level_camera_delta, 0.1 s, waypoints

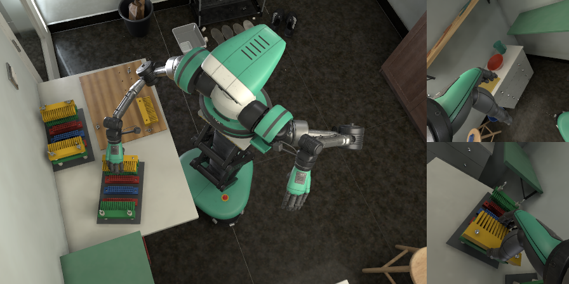R -311 1642 623, -1 100 0, 3 0 -100, 65, tips 16 7 125, 21 87 126, 4 87 125, -12 87 121, -27 87 110. L 356 1284 392, -1 100 0, 19 1 98, 96, tips 15 12 123, 21 -106 124, 4 -106 125, -13 -107 122, -28 -104 102. Base. Camera 1766, 6 91 41, 100 -7 0

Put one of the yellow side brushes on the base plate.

R500500501500502499487t500507500i500496500m500498500r500500500l500500500 L500500500 B500500500
